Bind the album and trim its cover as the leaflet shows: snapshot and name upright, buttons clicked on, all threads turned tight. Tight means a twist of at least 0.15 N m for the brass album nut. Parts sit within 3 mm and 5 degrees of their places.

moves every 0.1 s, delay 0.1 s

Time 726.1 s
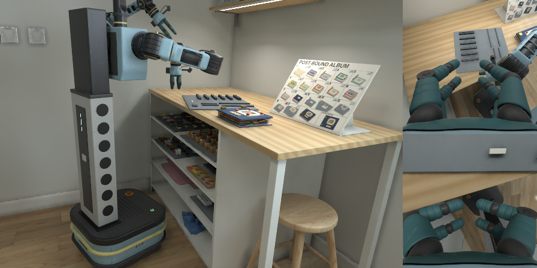C517 R470556646500600500515500401018t519483609i519517609m481517609r481483609e516514587 L462481677568573501502500400033t518524631i519475631m481476631r481524631e362468712

hold
Rt500497504i500503504m500503504r500497504
Rt500481515i500520515m500520515r500480515
Rt500458518i500550517m500550517r500450517
Rt500440506i500564505m500564505r500437505
Rt500443489i500556492m500556492r500445492
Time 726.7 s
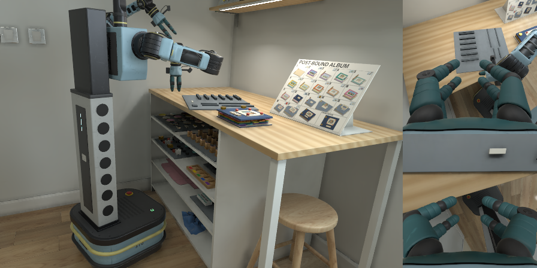C517 R470556646500600500515500401077t519453627i519547627m481547627r481453627e516514587 L462481677568573501502500400033t518524631i519475631m481476631r481524631e362468712

hold
Rt500484490i500518489m500517489r500482489
hold
Rm500504496
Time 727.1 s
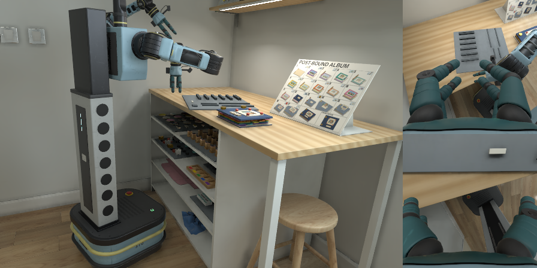C517 R470556646500600500515500401112t519407614i519592615m481591615r481409615e516514587 L462481677568573501502500400033t518524631i519475631m481476631r481524631e362468712

R501506500
R503518500
R505530500
R507540500
